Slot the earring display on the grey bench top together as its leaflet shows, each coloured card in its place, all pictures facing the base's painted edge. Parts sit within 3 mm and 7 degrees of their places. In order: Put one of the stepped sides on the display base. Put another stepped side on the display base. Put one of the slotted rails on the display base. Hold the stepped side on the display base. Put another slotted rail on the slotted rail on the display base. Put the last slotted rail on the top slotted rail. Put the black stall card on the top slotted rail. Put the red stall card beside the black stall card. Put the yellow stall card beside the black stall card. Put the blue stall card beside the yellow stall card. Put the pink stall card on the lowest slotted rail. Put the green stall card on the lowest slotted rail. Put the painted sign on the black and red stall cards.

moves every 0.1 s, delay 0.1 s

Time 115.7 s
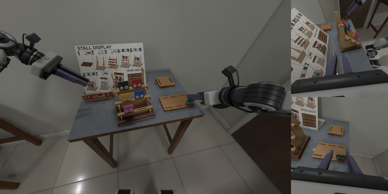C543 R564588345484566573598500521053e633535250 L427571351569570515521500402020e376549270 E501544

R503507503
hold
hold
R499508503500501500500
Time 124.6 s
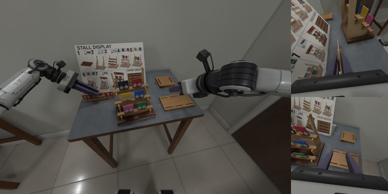C543 R537577346479569570596500529053e621529271 L427599362570570515521500402020e384558277 E501544

L500505500500500501500
L500502500
hold
L500500500500500500480
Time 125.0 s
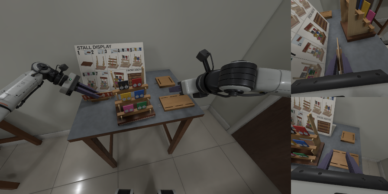C543 R537577346479569570596500529053e621529271 L427602362569571515521500402020e384559277 E501544

L500500500
hold
hold
hold
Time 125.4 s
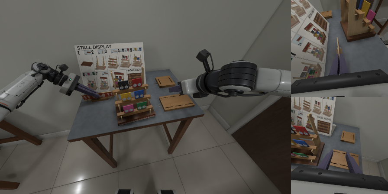C543 R537577346479569570596500529053e621529271 L427602362569571515521500402003e384559277 E501544

hold
L500492500
L500481500
L503468501
L507459501500499500500
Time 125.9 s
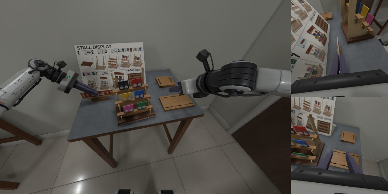C543 R537577346479569570596500529053e621529271 L427597362569571515521500402003e384558277 E501544

L514455502
L520454502500499499500
L524455503500499499500
L525457503500498500500
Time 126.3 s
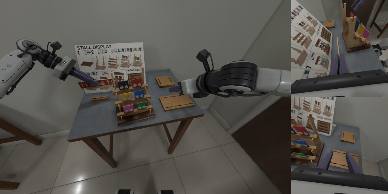C543 R537577346479569570596500529053e621529271 L435575363569571516523500403003e384550280 E501544

L528458503
L530459502500499499500
L532462500500498499500
L534464497
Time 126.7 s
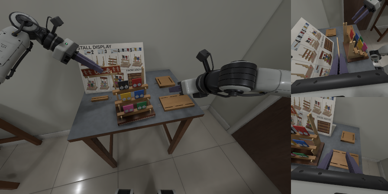C543 R537577346479569570596500529053e621529271 L446559364568571518525500403003e388545284 E501544

L538468495501499500500
L541472493500498500500
L542478490
L541484488500499500500
